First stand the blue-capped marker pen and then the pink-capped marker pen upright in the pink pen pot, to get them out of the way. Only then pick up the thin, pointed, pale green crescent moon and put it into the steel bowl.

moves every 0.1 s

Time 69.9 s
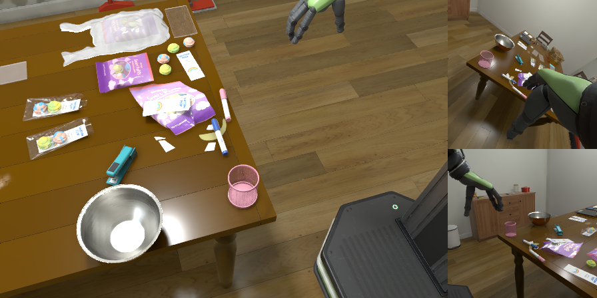C554 R551646442500600500404500471096t515488623i521606624m504606625r487607622e615548487

hold
hold
Ri501500500r500489501
Ri502500500m501500500r500458494
Ri502500500m502500500r502437467
Rm502500500r503451448
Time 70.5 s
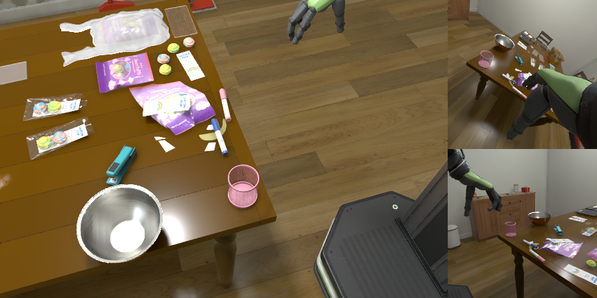C554 R551646442500600500404500471096t515488623i523605624m505606625r489549601e615548487

Rr502479458
Rr501497480
Rr500499493
Rt500501500i500498501m500499500r500500495
R498500500500503500500t500509501i500488501m500491500
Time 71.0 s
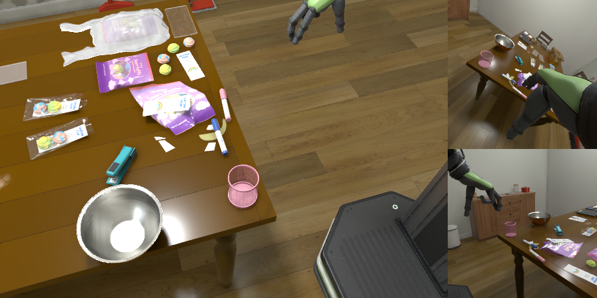C554 R551646442500600500404500471096t515489623i523604625m506605625r490540567e615548487

R495501501499508501500t500511501i500486501m500488500
R491501501499514502500t500514501i501489500m500488500
R487502501498519503500t500512500i501490500m500488500
R482502500497523503500t500512500i500489500m500488500
R480502500497526503500t500513500i500489500m500488500
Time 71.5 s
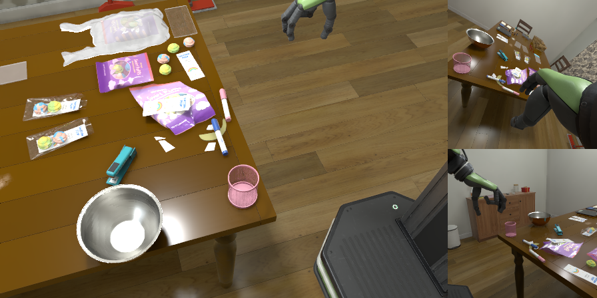C554 R546646443496600497400496499064t515507624i524584626m506587625r490540566e621559483

R478502500497527502500t500512500i500489500m500488500
R476503500497528502500t500510500i500488500m500488500
R475503500496528501500t500509500i500494500m500489500
R474502499496528500500t500502500i500495500m500495500
R474501500496528499500t500503500m500497500
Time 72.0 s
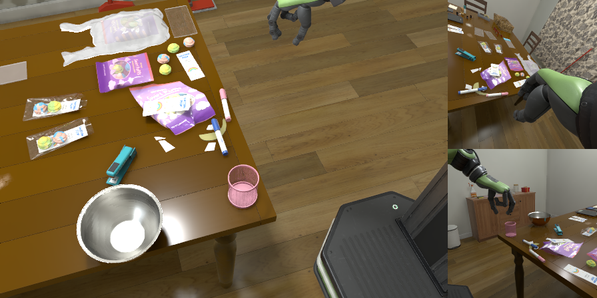C554 R532648442492599493415497553033t515522624i524570626m506570625r490540566e622579468

R474500499495528498500t500501500
R474499500495528497500t500507499i499496499m500495499r500500499
R475499500495527497500t500502500i500500499m500499500r500501500
R475498499495527497500t500501500i500501500m500501500
R475498498495527496500
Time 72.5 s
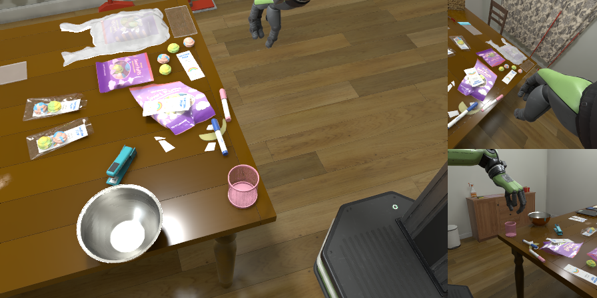C554 R519648441492599487452508587028t515525624i524569625m506568625r490541566e607593452

R475497498495527495500
R476496497495527495500r500499500
R477494496495527495500
R478494496495527495500
R479493495496527495500
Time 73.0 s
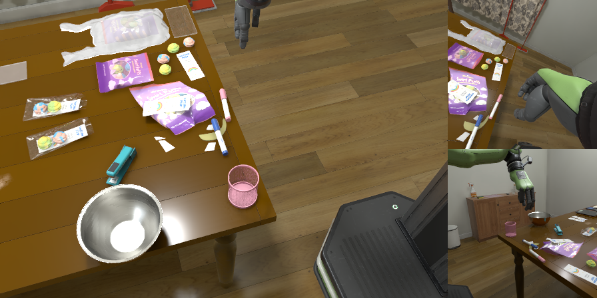C554 R507646439494598482496518598029t515525624i524569626m506569625r490540566e585595437

R479492495496527495500
R479490493497528495500
R480489492497528495500
R482488491498527495500
R484486491499527495500
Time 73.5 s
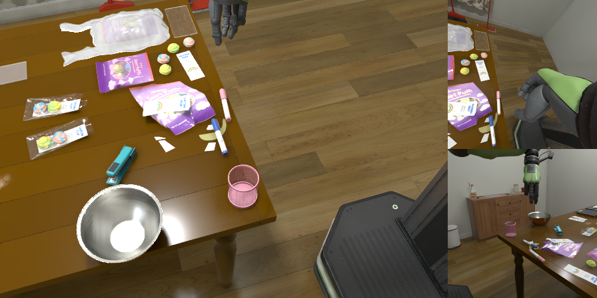C554 R496640434493598479550521584029t515525624i524569626m506569625r490540566e563585425

R486484489500527494500
R487482487501528494500
R489479486502528495500
R492476485503527495500
R496475485504525495500
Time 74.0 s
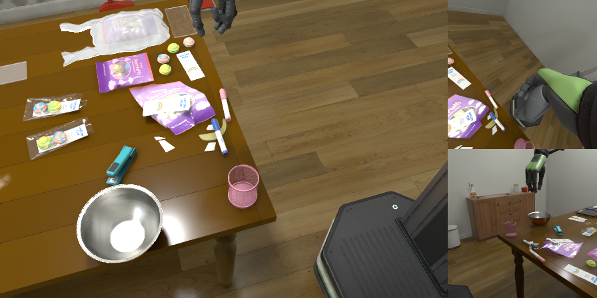C554 R490631428493599485584514553029t515525624i524569626m506569625r490540566e543566415

R498475486505524495500
R500479488505519496500
R501484491504512498500
R501492495502506498500
R501497498
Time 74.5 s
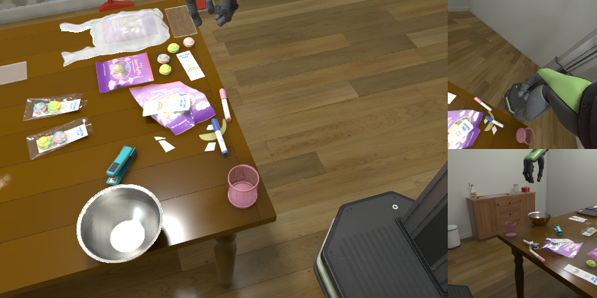C554 R490621423496600494596506527029t515525624i524569626m506569625r490540566e536550411

R500499500500501500500
R500500500
hold
hold
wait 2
R500502500
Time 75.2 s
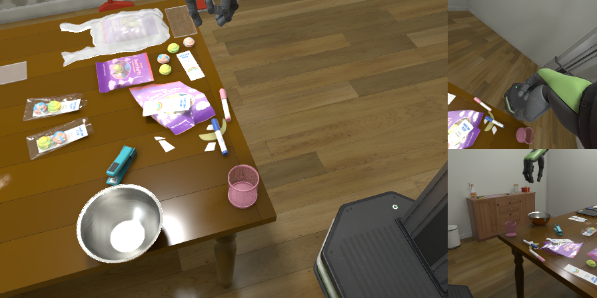C554 R490621423495600494596506526029t515525624i524569626m506569625r490540566e535549411

R500506500e500507500
R500511500e500513500
R500516500e500518500
R500519500e500519500
R500523500e500520500
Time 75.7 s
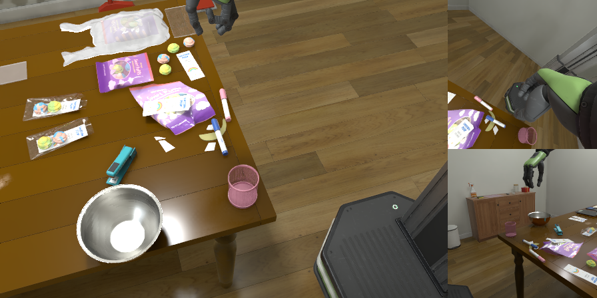C554 R490628423495600494596506526029t515525624i524569626m506569625r490540566e536556411

R500526500e500522500
R499526500e500523500
R499525500e500523500
R499524500e500523500
R500523500e500523500
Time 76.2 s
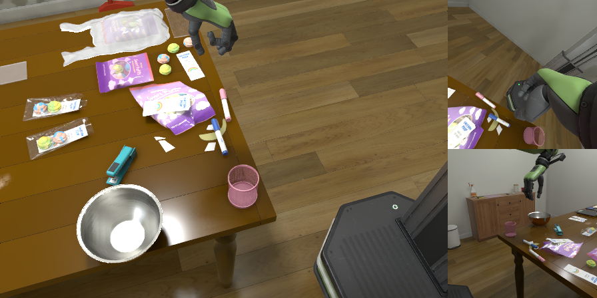C554 R490642423495600494596507526029t515525624i524569626m506569625r490540566e535568411

R500522499e500523500
R499522500e500523500
R499524500e500523500
R499524500e500523500
R500522500e500523500
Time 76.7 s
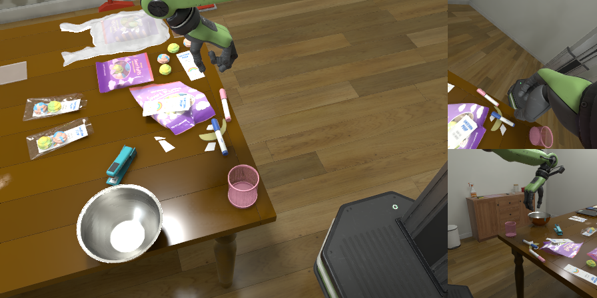C554 R490654423495600494596507526029t515525624i524569626m506569625r490540566e535580411

R500521500e500523500
R500524500e500524500
R499525500e500524500
R499524500e500523500
R499522499e500523500
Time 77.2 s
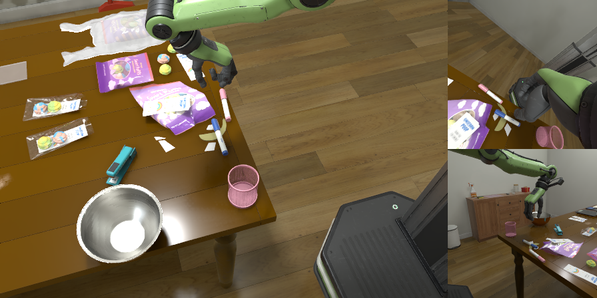C554 R490667423495600494596507526029t515525624i524569626m506569625r490540566e535593411

R500523499e500523500
R500524500e500523500
R499523500e500523500
R499522500e500523500
R500523500e500523500
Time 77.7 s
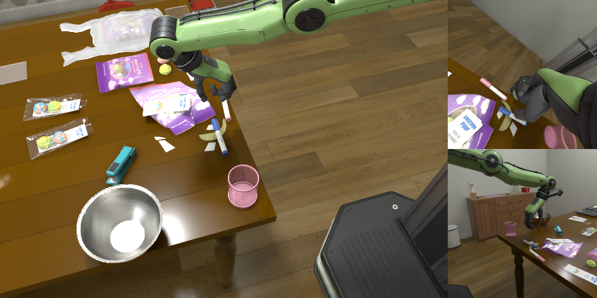C554 R490679423495600494596506526029t515525624i524569626m506569625r490540566e535605411

R500523500e500524500
R500523500e500524500
R499520500e500523500
R499516500e500522501
R500511500e500516500
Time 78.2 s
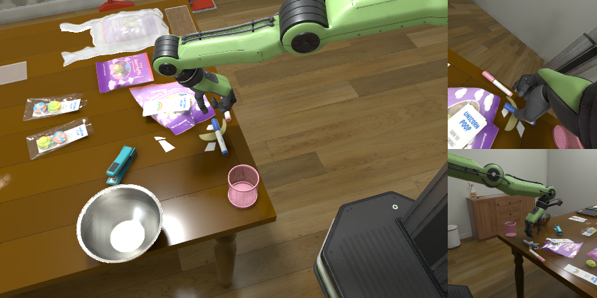C554 R489690423495600494596506526029t515525624i524569626m506569625r490540566e535618411

R501507500e500508500
Re500502500
hold
hold
R500502500
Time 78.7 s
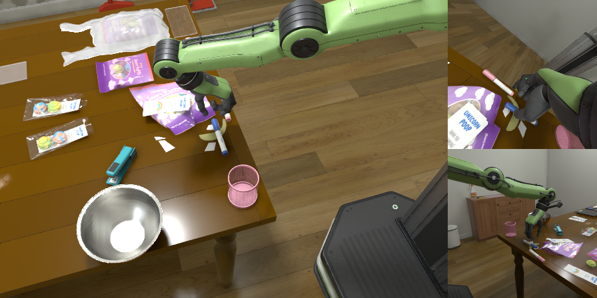C554 R490691423495600494596506526029t515525624i524569626m506569625r490540566e536620411

R500506500500500501500
R499510499501499502500
R499515499501499503500
R500518499501499503500
R501518500502499503500
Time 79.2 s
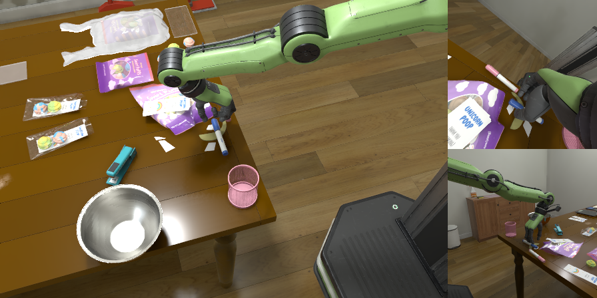C554 R489698423491600496596510528029t515525624i524569626m506569625r490540566e536622410

R501516500502498503500
R500513500
R500509499500500502500
R500506499500500501500
R500504500
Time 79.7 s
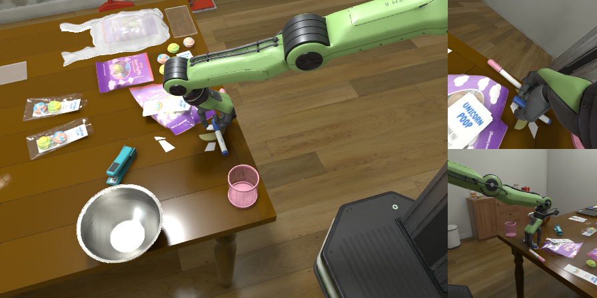C554 R489704423488599497595513529029t515525624i524569626m506569625r490540566e538627410

hold
hold
hold
Rt500508500i500491500m500492500
Rt500502500i500498500m500499500
Rt501509498i499495499m500496499r500501498
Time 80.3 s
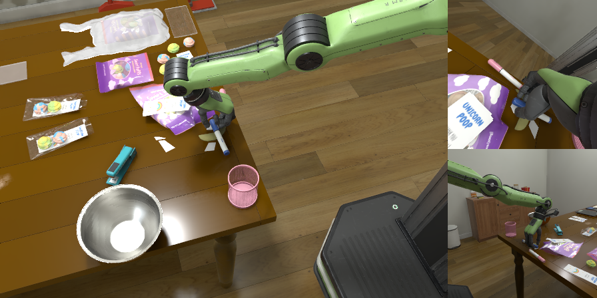C554 R489704423488599497595513529020t515529624i524564626m506564625r490540566e538627410

Rt500504500i500494500m500495500r500501500
Rt500503500i500495500m500495500
Rt499501501i500495500m500496500r500500501
Rt500503499i500498499m500499499
Rt501511496i499495498m500496498r500500498
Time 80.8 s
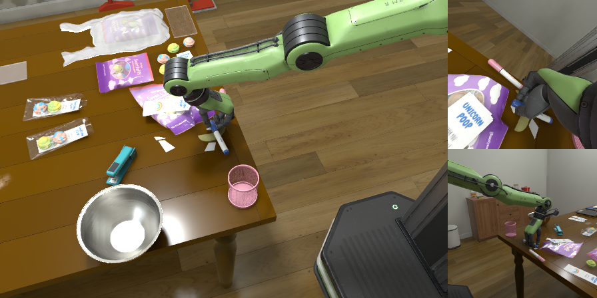C554 R489704423488599497595513529013t515532625i524559625m506561625r490541566e538627410

Rt502519493i499492497m500493497r500500497
Rt502519493i498490497m500491496r500500497
Rt501511496i499493497m500493497r500500497
Rt500502500i499496499m500496499r500500497
Rt499498501i500499500m500498500r500500497
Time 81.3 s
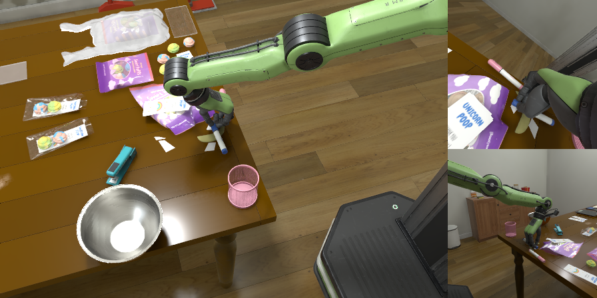C554 R489704423488599497595513529002t516540622i523555624m507558624r490541561e538627410

Rm499499500r500501499
Rt500502500i500499500
Rt500502500m500499500r500500501
Rt500501500i500501500m501500500r500499500
Rt500499500i500502500m501502500
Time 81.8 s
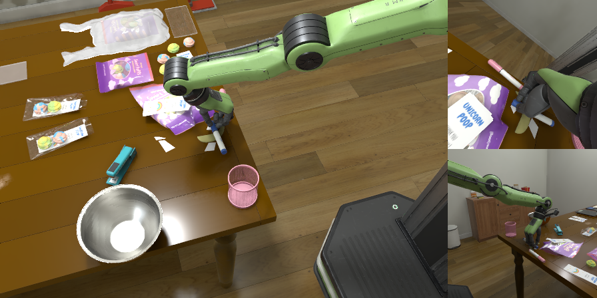C554 R489703423488599497595513529004t516538623i523555625m506557624r490541561e538627410

Rt500497500i500503500m500503500
Rt500496500i500504500m500504500
Rt500494500i500506500m500505500r500500502
Rt500493501i500506501m500505501r500500504
Rt500494501i501505501r500500504
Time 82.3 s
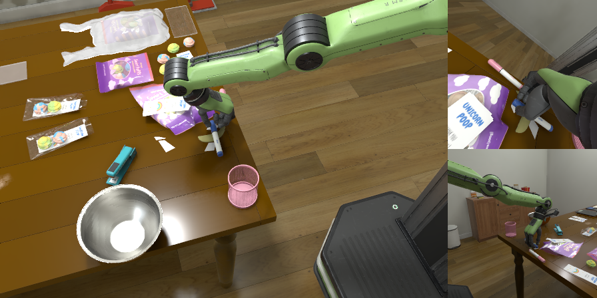C554 R489704423488599497595513529017t515531624i523562625m507563624r490540562e538627410

Rt500497501r500500503
Rr500500502
R500501500i500501500m500501500
R499502500500500501500
R499502500t500506500i500495500m500495500
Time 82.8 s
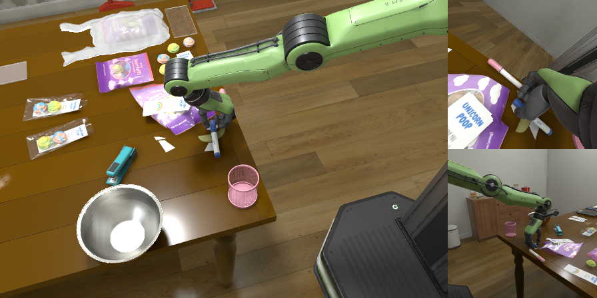C554 R489704423487599497595513529022t515528625i524565625m507565625r490540566e538627410

Ri500495500m500495500
Rt500506500i500495500m500495500
Rt500501500i500499500m500499500
Rt501508497i499496498m500497498r500500499
Rt502516494i498492497m499494497r500500497
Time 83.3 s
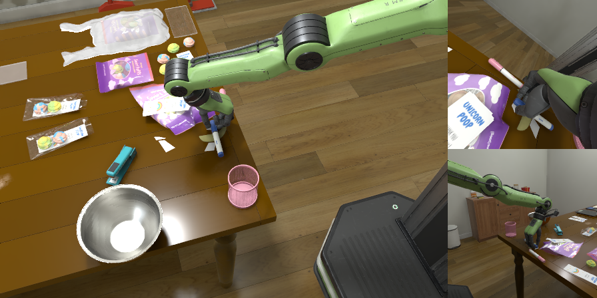C554 R489705423487599497595514529012t515533625i524561625m507560625r490540565e538627410

Rt502521492i498490496m499491496
Rt502519493r500500497
Ri499489496r500500497
hold
Ri498490497r500501497
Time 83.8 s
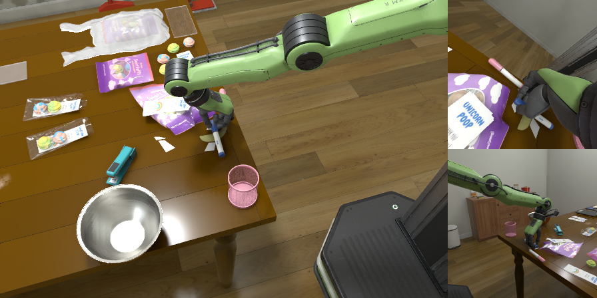C554 R489705423487599497595513529010t515535624i524560625m506559624r490541561e538627410

hold
hold
Rr500501497
hold
R500501499501499501500
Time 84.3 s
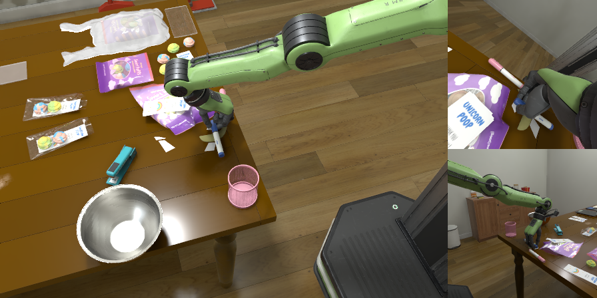C554 R489705423487599497595513529010t515535624i523560625m506559624r490542556e538627410

R499500499501497502500
R499500499502496503500
R499498499502495505500
R500497498502493507500
R499495499502492509500
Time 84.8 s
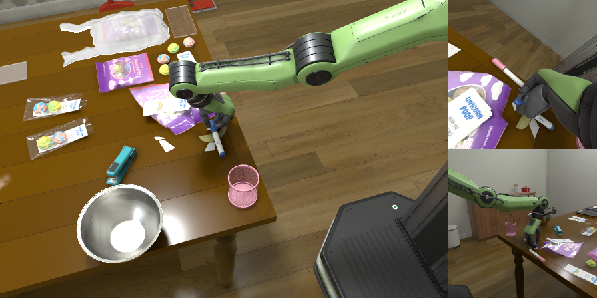C554 R488704422480598498591519538010t515535624i523560625m506559624r490542556e546641412

R499494500502491512500
R498492500502489515500
R499489500501487516500
R498486498501486518500
R497486496501484520500
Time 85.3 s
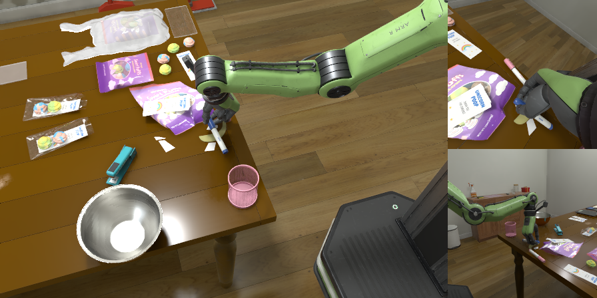C554 R487699422455589494573540556010t515535624i523560625m506559625r490542556e561656418

R496487492501482520500
R496489489501481520500
R496490485501481520500
R496490483501481521500
R498489481501480521500
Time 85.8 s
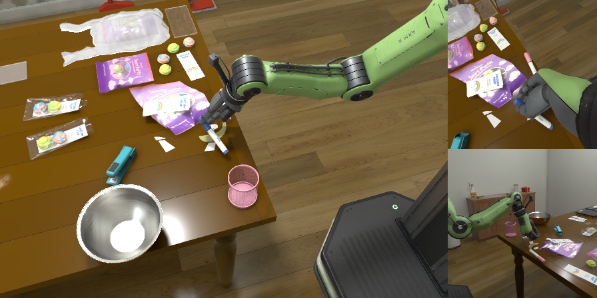C554 R484692415431568475531559575010t515535624i523560625m506559625r490542556e577666425

R500489479501480520500
R502486478502480520500
R504483476502480520500
R507480475502481520500
R509478475502481520500
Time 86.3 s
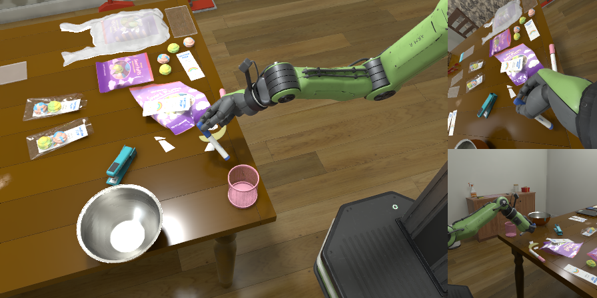C554 R485683403424542450480559579010t515535624i523560625m506559625r490542556e593670430

R512475474503481521500
R514473473504482521500
R517472471503483521500
R519472469503483522500
R522475468503485522500
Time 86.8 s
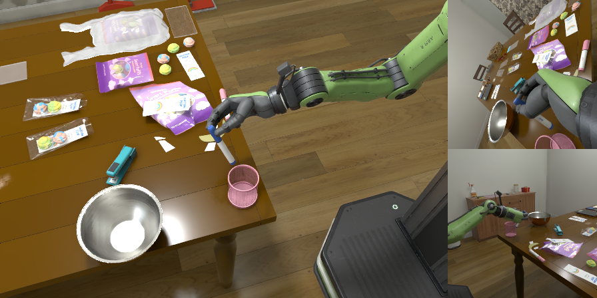C554 R493667387433518428437537568010t515535624i523560625m506559625r490542556e606673432

R524480469502488520500
R522486474501491517500
R519490480501494513500
R513495488500497508500
R506498495
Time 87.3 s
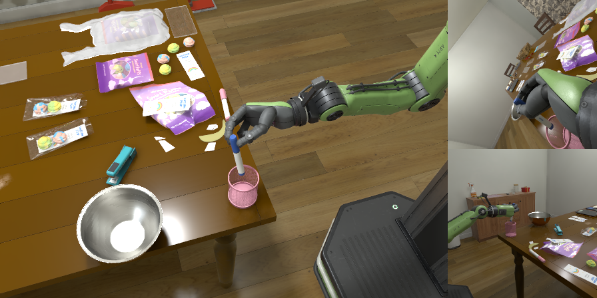C554 R504660375442503419420516558010t515535624i523560625m506559625r490542556e618675424

hold
hold
hold
R501503501501499503500i499489496r500501500
R501508501503498505500
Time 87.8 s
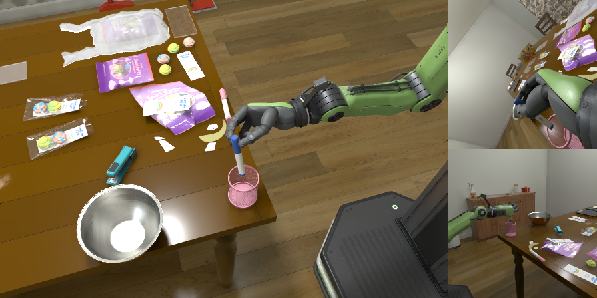C554 R504660374442502418419514557010t515535624i523560625m506559625r490543556e618675425

R501517502503499504500
R501524501502499503500
R501530500
R500533500
R500531500
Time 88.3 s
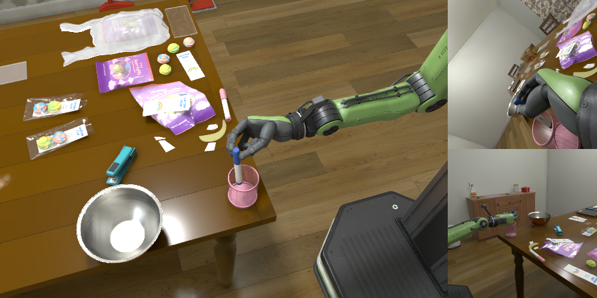C554 R505671375443501418418508557010t515535624i524560625m506559625r490543556e621675424

R500526500
R500519499500500499500
R500513499t502514495i498492497m500494497
R500507500500500500500t501505499i499497499m500498499
R500504500t500499500i500501500m500501500
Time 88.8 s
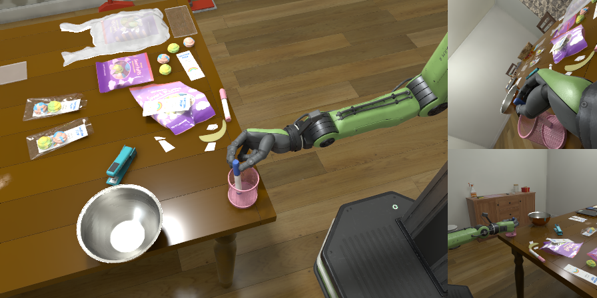C554 R505682375443501418418509557010t515534624i523560625m506560625r490543556e622676421

Rt500498500i501502500m500502500
Rt500497500i500503500m500503500
Rt500496500i500504500m500504500
Rt500490500i500510500m500510500r500498504
Rt501491500r500499505
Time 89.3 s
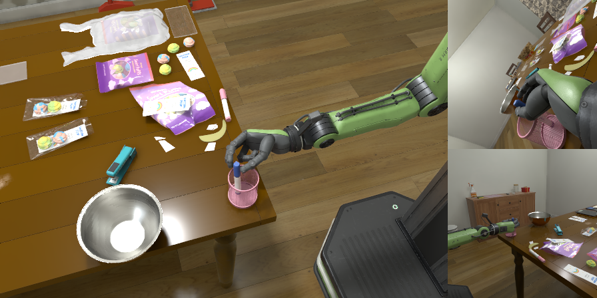C554 R505683375443501418418509557023t514528624i524566625m506566625r490543557e622676421

Rr500499505
Rr500499505
Rt500498500i500502500m500502500r500499505
Rr500499504
R500500501500500499500
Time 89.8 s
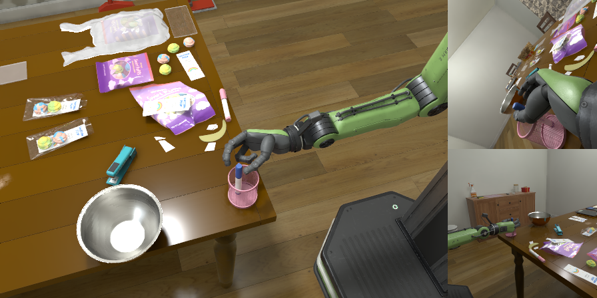C554 R505683375443501418418509557036t515521624i524573625m506572625r490541565e622676421

R499501504500500497500
R497501509500501495500
R494502517500502490500
R491503524499504485500
R487504529499507481500
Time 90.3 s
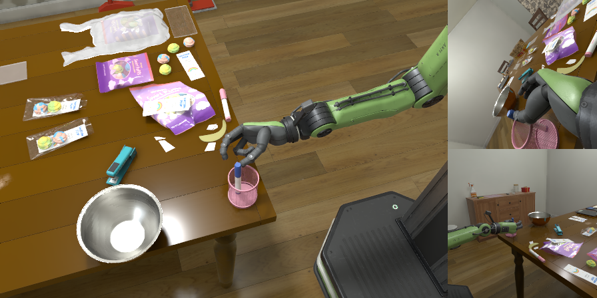C554 R502684382441509420422521559038t515521624i524573625m506573625r490540566e619674429

R483503531499510480500
R481503530500513480500
R480503529500515480500
R480501529500518480500
R480501530500519481500
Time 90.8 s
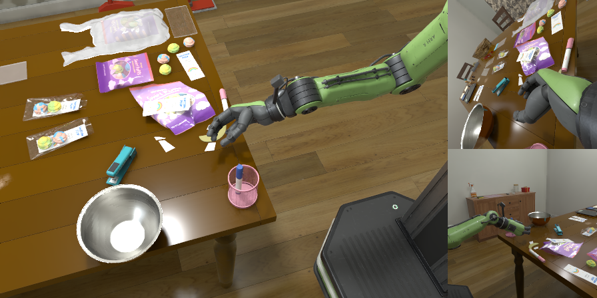C554 R493687398431532435451545574038t515521624i524573625m506573625r490540566e607671436

R481501530500520481500
R482500530500521481500
R483498531500522481500
R484498530500522481500
R486498529500522480500
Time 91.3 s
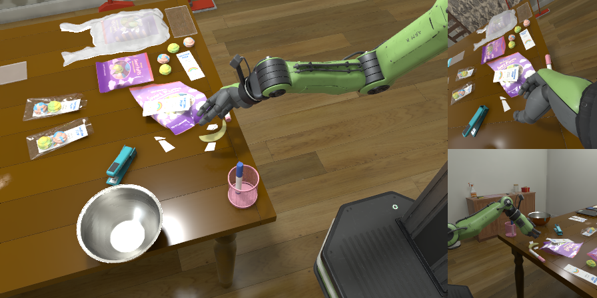C554 R483687415426556463500555584038t515521624i524573625m506573625r490540566e586667432

R488498529500522480500
R490498530500521481500
R492498530499522481500
R494499529498522481500
R497500529498522481500
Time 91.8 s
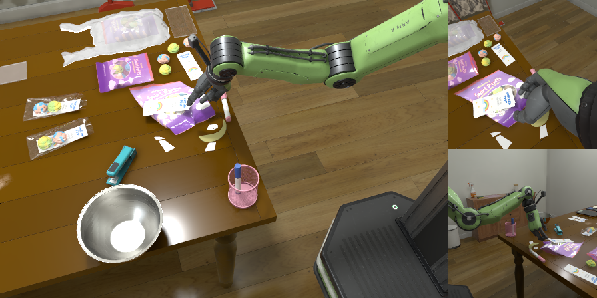C554 R478688431441580489550547572038t515521624i524573625m506573625r490540566e563656427

R501502528498521482500
R505503527498521482500
R509505525497521483500
R513507523498520484500
R519509520498519484500
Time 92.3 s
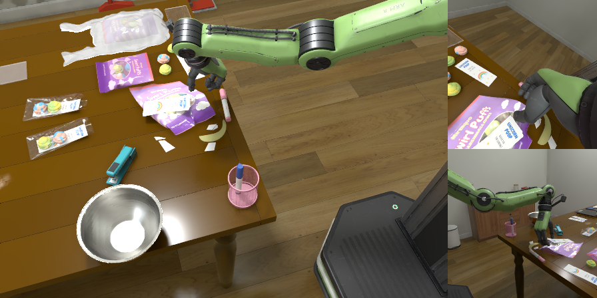C554 R481690445468595503585527544038t515521624i524573625m506573625r490540566e547639425

R522510518498519485500
R524512514499517488500
R523512511500514490500
R518509507500509493500
R511505503500505496500
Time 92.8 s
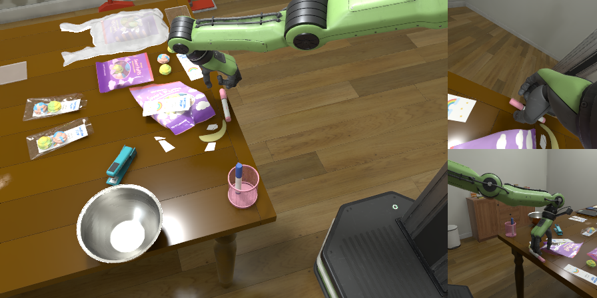C554 R493696452490599506598509518038t515521624i524573625m506573625r490540566e540626426

R505503501
R501501500500501500500
hold
hold
hold
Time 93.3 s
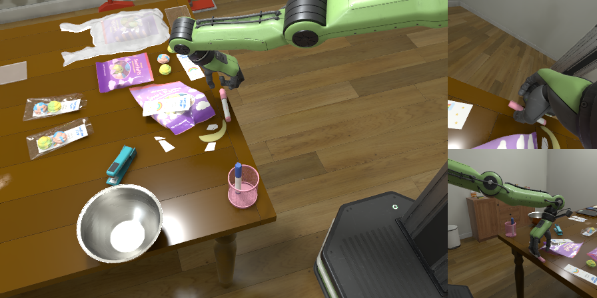C554 R494697452491599507598508516038t515521624i524573625m506573625r490540566e540625426

hold
hold
hold
hold
hold
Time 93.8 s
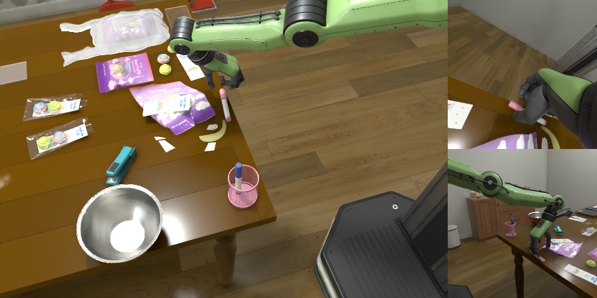C554 R494697452491599507598508516038t515521624i524573625m506573625r490540566e540625426

R501504500501499500500
R501509500501499501500
R501513500501499501500
R500513500501499502500
R501512500
